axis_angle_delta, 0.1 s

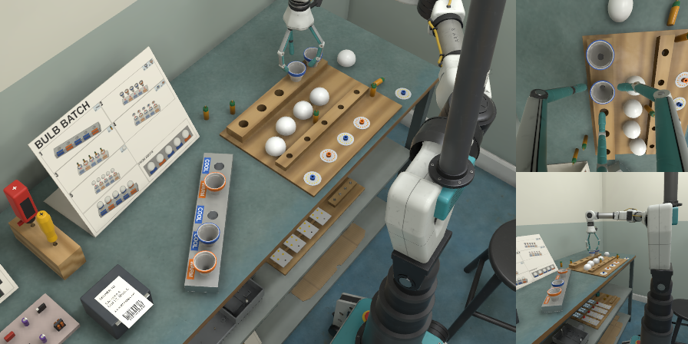R 595 -384 105, 0 0 -100, -78 63 0, 70, tips 0 -42 200, 36 21 199, -36 21 200. Base. Camera -160 900 1488, 35 -50 -79, -82 -57 0

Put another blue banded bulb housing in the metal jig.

position: -0.2 -0.1 -2.1; rotation: 0.16 0.99 0.05 0.1; gripper: 7.1; thumb: 0.0 0.0 0.0; index: 0.0 0.0 0.0; middle: 0.0 0.0 0.0
base: 0.0 0.0 0.0
